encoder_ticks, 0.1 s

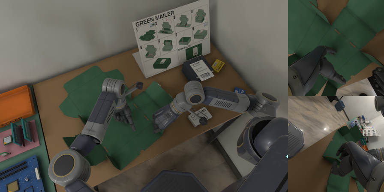R joints 72 56 -92 119 79 -71 -51, 363 -127 69, 20 0 -98, 0 100 0, 12, tips 17 27 107, 18 66 108, 6 44 75, -10 40 67, -21 39 60. L joints 0 80 -90 54 89 -92 42, 460 -25 56, -72 15 -68, -67 14 73, 96, tips 15 12 123, 23 -103 125, 6 -103 126, -10 -40 66, -22 -40 59. Torso joints 537. Base. Camera 186 113 883, 37 -30 -88, -63 -77 -1
2862,2690,999,3403,2945,1245,1470,12,17,27,107,18,66,108,6,44,75,-10,40,67,-21,39,60,2047,2961,1027,2662,3055,1002,2530,96,15,12,123,23,-103,125,6,-103,126,-10,-40,66,-22,-40,59,537,0,0,2048

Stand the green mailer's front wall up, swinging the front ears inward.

2873,2676,977,3391,2931,1256,1451,8,18,28,106,18,61,108,6,44,74,-11,40,66,-21,39,60,2042,2955,1025,2648,3059,999,2521,96,16,12,123,25,-112,122,6,-113,124,-10,-40,66,-21,-40,59,537,0,0,2048
